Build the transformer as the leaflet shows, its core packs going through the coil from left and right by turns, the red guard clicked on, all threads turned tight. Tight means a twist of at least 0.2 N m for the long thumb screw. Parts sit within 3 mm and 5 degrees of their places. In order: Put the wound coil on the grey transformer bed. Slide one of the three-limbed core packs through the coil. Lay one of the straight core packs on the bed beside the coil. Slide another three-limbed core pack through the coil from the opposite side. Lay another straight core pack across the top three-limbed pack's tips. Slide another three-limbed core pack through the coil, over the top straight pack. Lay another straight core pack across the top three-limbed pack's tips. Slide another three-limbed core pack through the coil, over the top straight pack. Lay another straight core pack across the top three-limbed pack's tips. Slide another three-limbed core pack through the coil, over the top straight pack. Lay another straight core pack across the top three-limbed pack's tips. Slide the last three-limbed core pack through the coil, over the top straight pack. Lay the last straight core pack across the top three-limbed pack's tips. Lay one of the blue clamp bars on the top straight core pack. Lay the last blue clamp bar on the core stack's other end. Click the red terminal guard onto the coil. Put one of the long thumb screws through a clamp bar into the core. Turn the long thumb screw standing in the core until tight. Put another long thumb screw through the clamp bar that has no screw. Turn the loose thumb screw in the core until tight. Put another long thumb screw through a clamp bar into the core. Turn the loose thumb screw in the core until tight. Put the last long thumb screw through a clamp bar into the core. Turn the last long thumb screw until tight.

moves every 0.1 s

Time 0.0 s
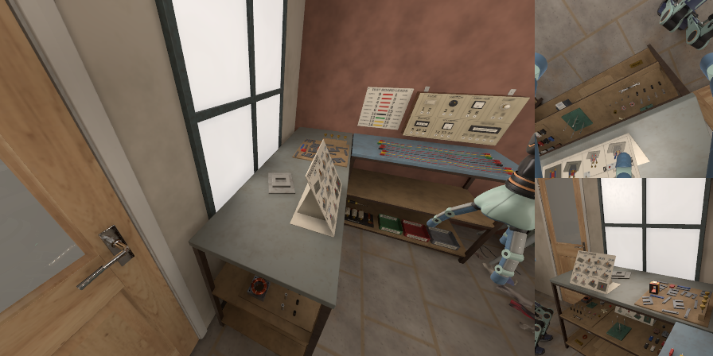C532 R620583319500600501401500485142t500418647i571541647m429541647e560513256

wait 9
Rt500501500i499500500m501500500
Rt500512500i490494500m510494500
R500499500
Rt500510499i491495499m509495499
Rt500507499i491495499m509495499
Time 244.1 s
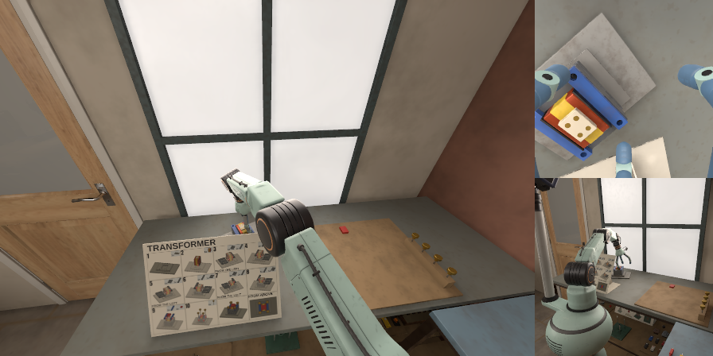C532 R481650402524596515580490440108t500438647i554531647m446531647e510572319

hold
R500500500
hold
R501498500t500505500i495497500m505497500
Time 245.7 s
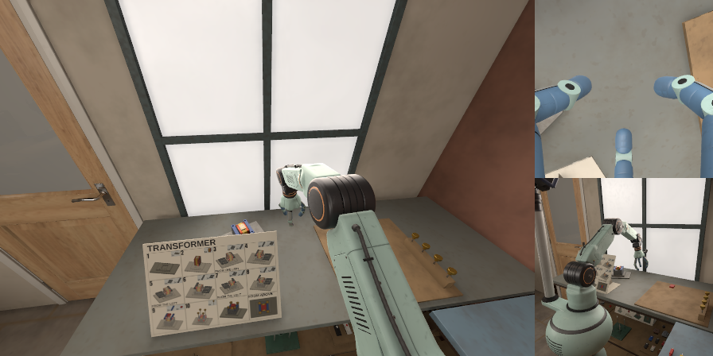C532 R531650406515599509574495433063t500459646i533519646m466519646e537555321

R552508503498504504500t500499500
R552509504498504504500
R551509504498504504500t500499500
R552508504499504503500i501500500
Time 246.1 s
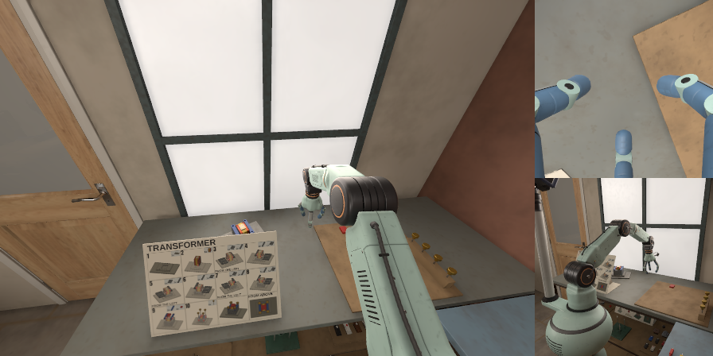C532 R551653407509599506570497429069t500457646i537522646m463521646e550557324

R553508504499504503500
R552508503498504503500
R553508504498503503500
R552509504499503503500
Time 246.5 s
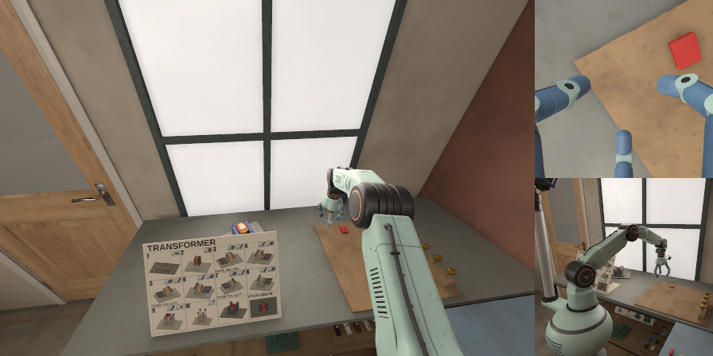C532 R574657409505600503566499425069t500457647i537521646m463521646e563564327

R549509503499503503500
R544507503499503502500
R538506503499502501500
R532506502499501501500
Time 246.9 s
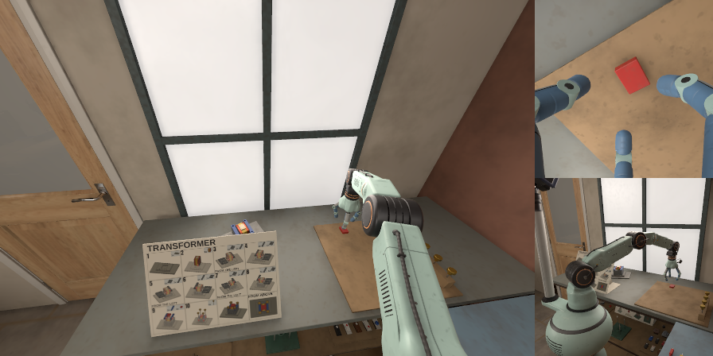C532 R596660411501600500563500422069t500457647i537521646m463521646e574575329

R525505502499501501500
R518503501
R508501500
R503500500
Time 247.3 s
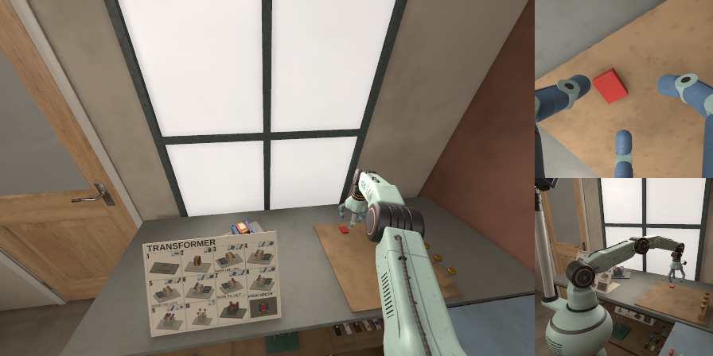C532 R602662412500600500562500422069t500457647i537521646m463521646e579582330

hold
hold
R498507500
R497513500
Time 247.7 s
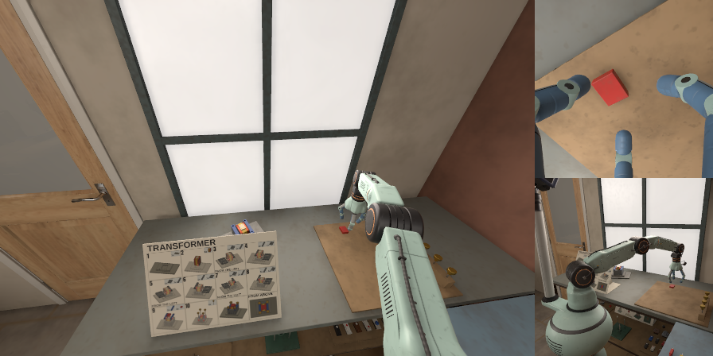C532 R602664412500600500563500422069t500457647i537521646m463521646e579582330

R498517500
R498519500
R499518500501499500500
R499515500
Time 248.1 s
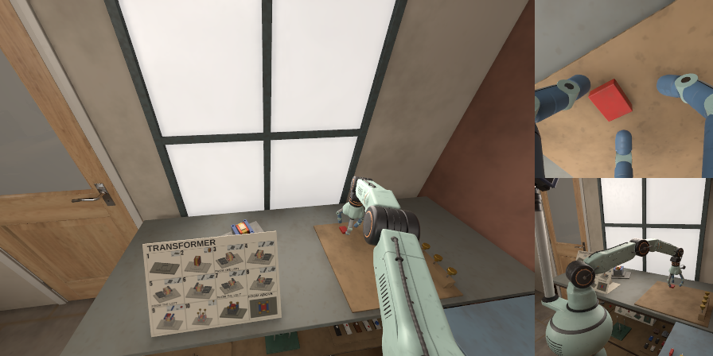C532 R601671412500600500563500422069t500457647i537521646m463521646e579585331

R500511500
R500508500
R500504500
R500502500
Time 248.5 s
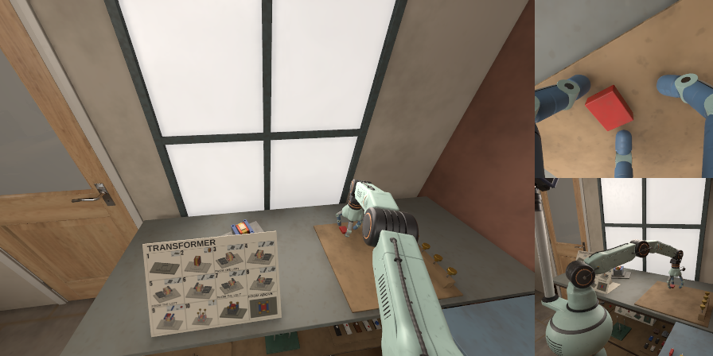C532 R601674411500600500563500422069t500457647i537521646m463521646e579587331

hold
Rt500506500i495497500m505497500
Rt500512500i490494500m510494500
Rt500512500i490494500m510494500
Rt500512500i490494500m510494500
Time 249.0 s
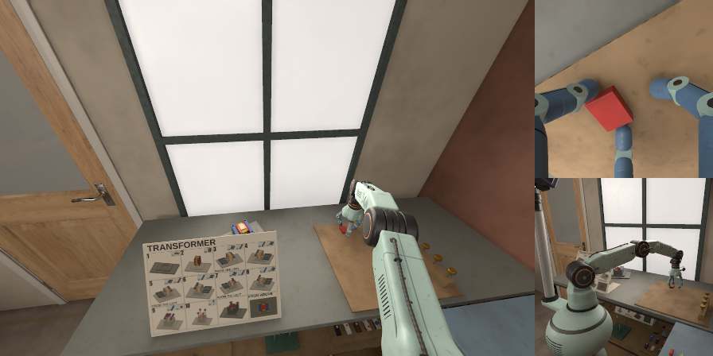C532 R601675412500600500563500422055t500465647i531518646m469518646e579587331

Rt500503499i497498499m503499499
Rt500509497i489494496m511494496
Rt500516493i481489491m520487490
Rt500521491i477487488m524483487
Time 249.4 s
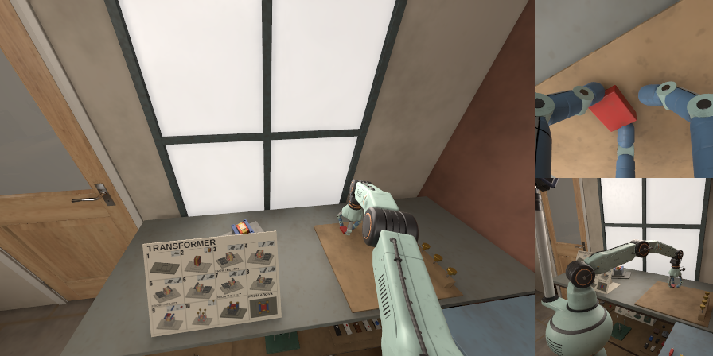C532 R601675412500600500563500422035t500472646i517510643m477517645e579587331

Ri484491491
Rt500522491i491495496m518477488
Ri493497497
R500498500m517476488
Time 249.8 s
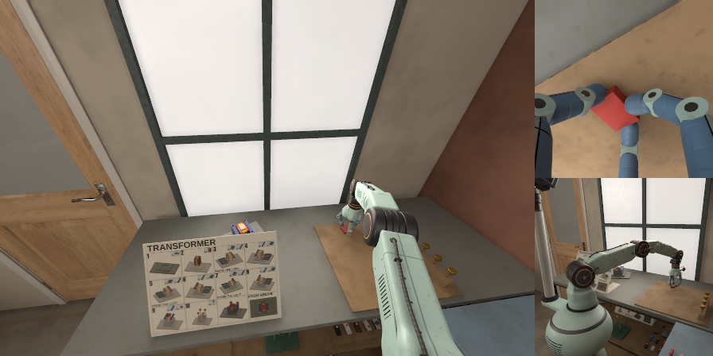C532 R601674412500600501563500422027t500473645i509505639m480519644e579587331

R500496500i493496496m517475488
R500493500t500520492i494496497m516474488
R500491500t500515495i501501501m510478493
R500488500t500514495i503502502m509479493
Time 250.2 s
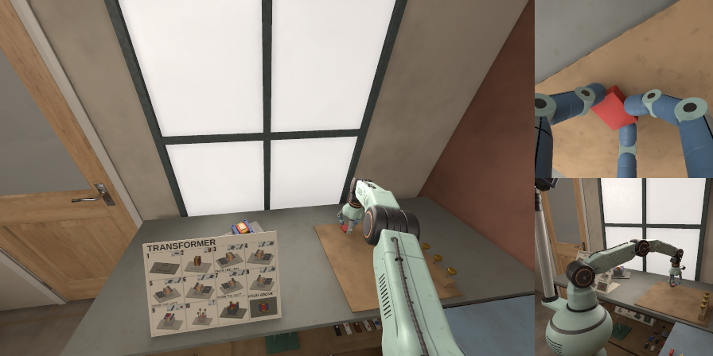C532 R601672412500600501563500422027t500472646i508505639m478517645e579585331

R500486500t500514495i504503502m508480493
R500484500t500513495i501500501m509482494
R500485500
R500492500t500516494i499499499m512483493
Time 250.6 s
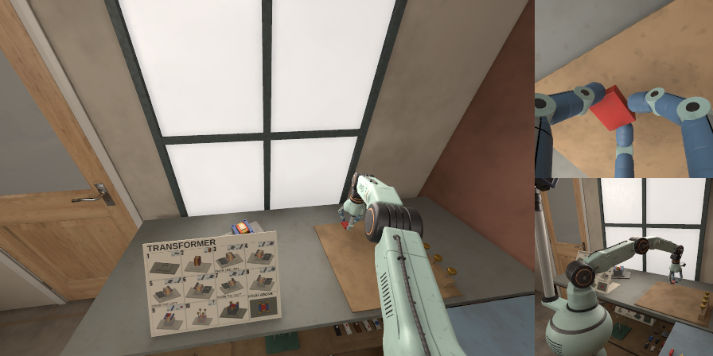C532 R601665412500600501563500422031t500472646i511506641m475515646e578582330

R500498500i499499499
hold
Rt500514495m513482493
hold
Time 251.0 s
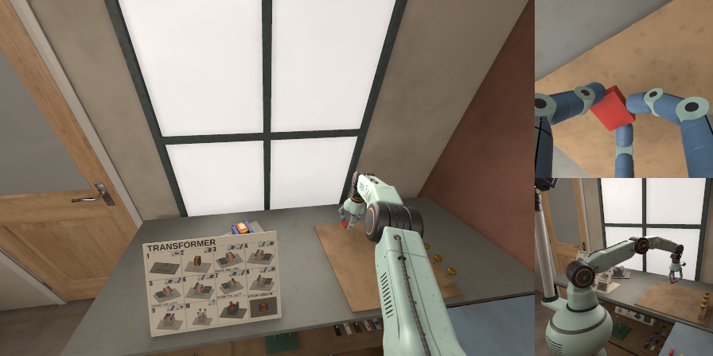C532 R601665412500600500563500422030t500472646i510506640m475515646e578582330

B500505500
Rt500515494i499500500m513482492 B500513500
B500519500
B500519500
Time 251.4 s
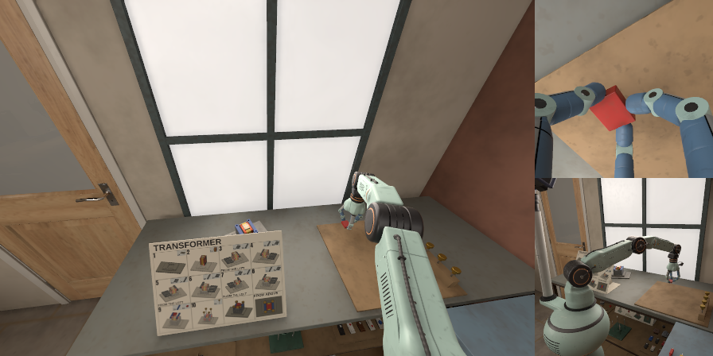C532 R601665412500600500563500422029t500472646i509506640m475515647e578582330

B500514500
Rm514481492
Ri499499499m514481491
hold
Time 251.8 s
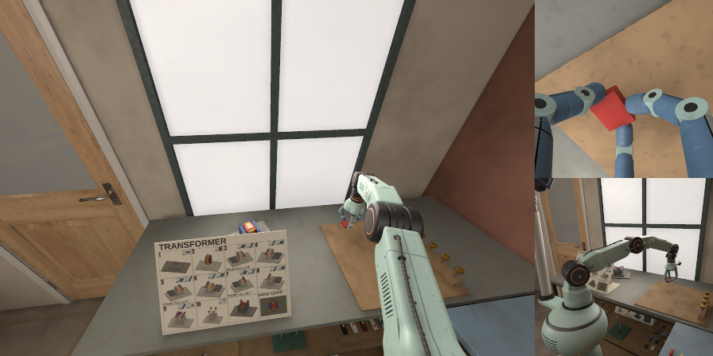C532 R601665412500600500563500422029t500472646i509505640m475515647e578582330

hold
hold
hold
hold
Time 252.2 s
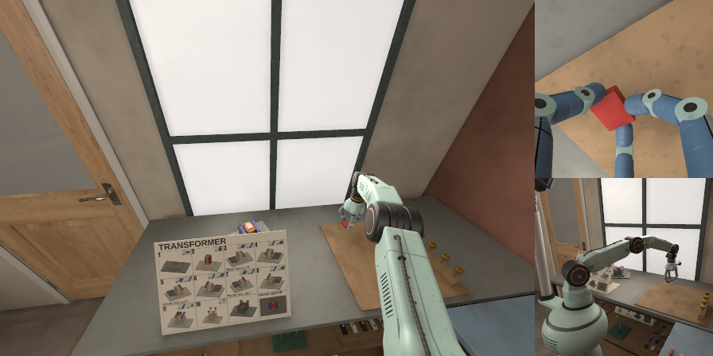C532 R601665412500600500563500422029t500472646i508505639m475515646e578582330

R491498499
R481496498500499500500
R472494498500498500500
R466494497500497500500
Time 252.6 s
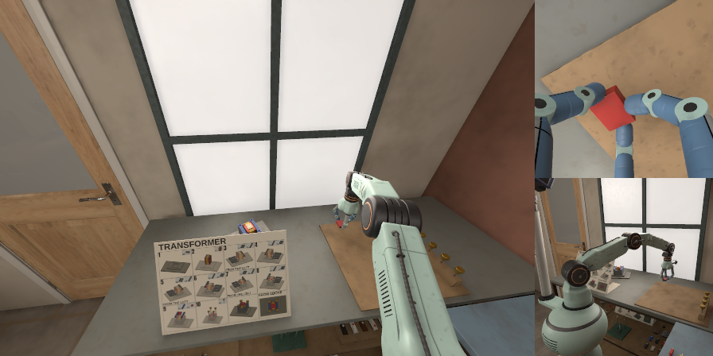C532 R592663411500600501565500424029t500472646i508505639m475515646e574576329

R460493496500497501500
R453491496499496501500
R450491496499496501500
R449491496500496501500
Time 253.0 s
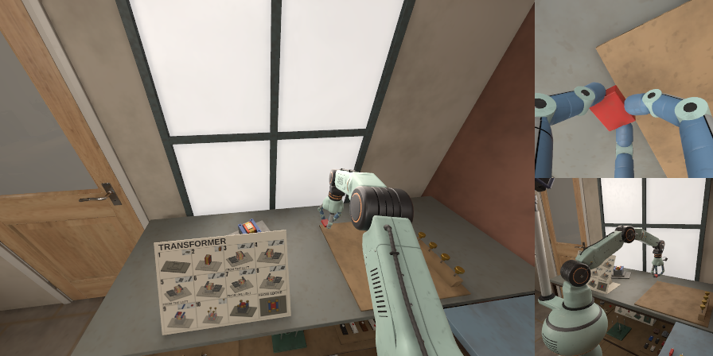C532 R571659409499600500569501428029t500472646i508505639m475515646e564567328

R448490496500495501500
R449490495499494501500
R448490496499494501500
R448491496500495502500
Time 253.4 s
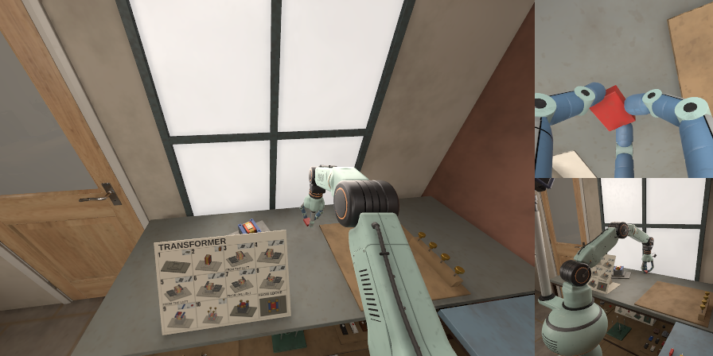C532 R548655406498600500575501434029t500472646i508505639m475515646e553561326

R448491496500495502500
R448490495499494501500
R449490496499494501500
R449491496500495502500
